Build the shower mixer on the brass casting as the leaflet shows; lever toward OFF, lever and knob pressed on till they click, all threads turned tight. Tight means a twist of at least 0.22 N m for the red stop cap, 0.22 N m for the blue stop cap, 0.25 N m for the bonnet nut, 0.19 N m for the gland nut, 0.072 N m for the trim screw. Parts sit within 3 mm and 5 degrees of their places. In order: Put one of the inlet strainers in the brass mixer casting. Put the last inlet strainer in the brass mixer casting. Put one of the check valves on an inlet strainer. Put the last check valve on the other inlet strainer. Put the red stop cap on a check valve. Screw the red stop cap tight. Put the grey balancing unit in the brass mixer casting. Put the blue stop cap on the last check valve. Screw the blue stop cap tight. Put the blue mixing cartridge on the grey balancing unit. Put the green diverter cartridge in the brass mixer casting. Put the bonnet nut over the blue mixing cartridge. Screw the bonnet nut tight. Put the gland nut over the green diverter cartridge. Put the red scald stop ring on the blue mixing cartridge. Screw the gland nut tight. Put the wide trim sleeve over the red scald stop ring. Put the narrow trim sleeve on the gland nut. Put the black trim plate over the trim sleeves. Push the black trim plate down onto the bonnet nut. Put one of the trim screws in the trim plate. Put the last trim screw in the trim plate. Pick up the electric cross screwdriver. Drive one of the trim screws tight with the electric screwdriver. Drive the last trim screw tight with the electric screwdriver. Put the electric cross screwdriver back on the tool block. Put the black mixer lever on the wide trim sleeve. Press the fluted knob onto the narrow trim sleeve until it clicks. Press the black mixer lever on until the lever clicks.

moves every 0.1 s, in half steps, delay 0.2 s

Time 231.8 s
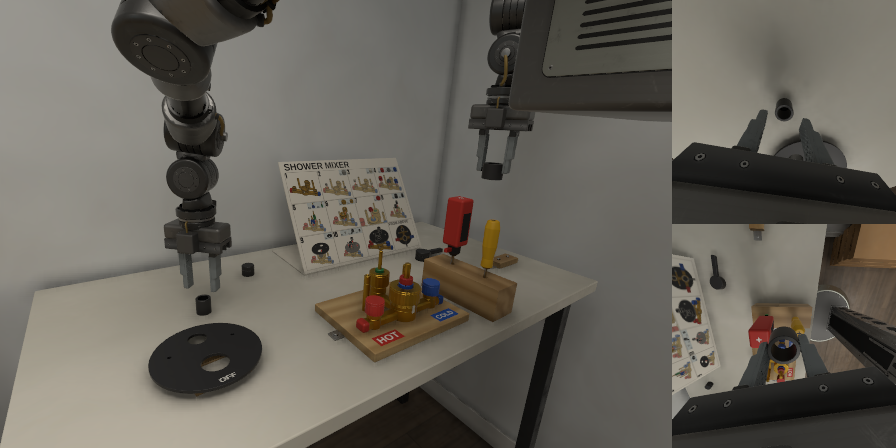C517 R581528436501600500576500435040e621434478 L439587411500600500598500481046e454481363

R403502436e390498452
R405510437e398510449
R409522438
R412534442
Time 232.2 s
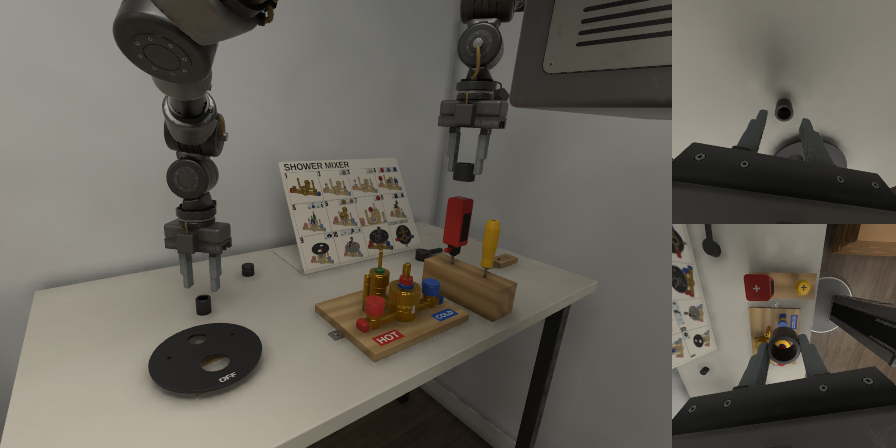C517 R562528423501600500576499435040e597432469 L439587411500600500598500481046e454481363

R420554447
R430572456
R446590464
R462598476e459576468
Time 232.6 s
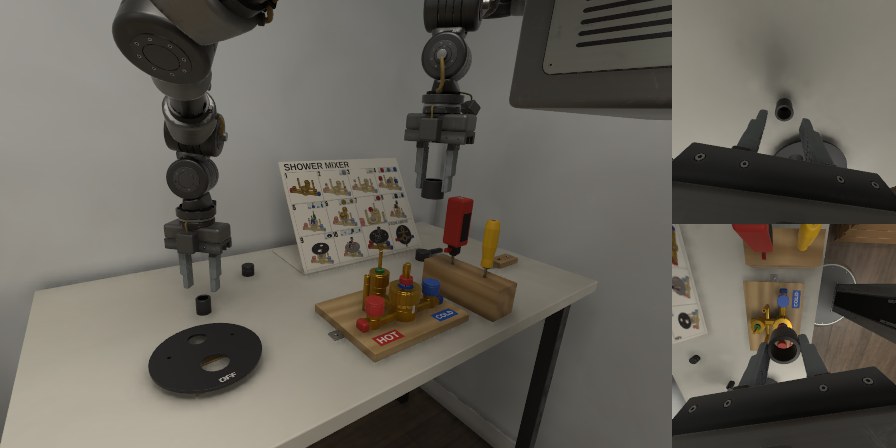C517 R544536412501600500576499435040e578439458 L439587411500600500598500481046e454481363

R479598487e473574476
R491586496e488564486
R498564499
R500542500
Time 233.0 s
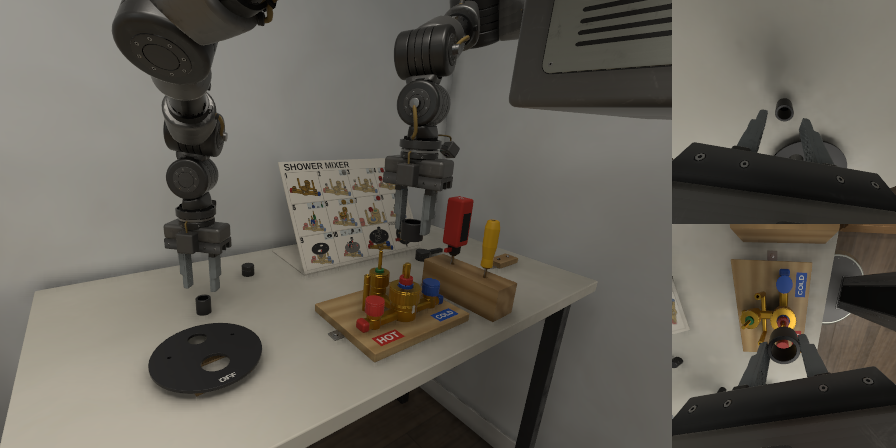C517 R537555407501600500576499435040e569454450 L439587411500600500598500481046e454481363

R500520500
hold
hold
hold
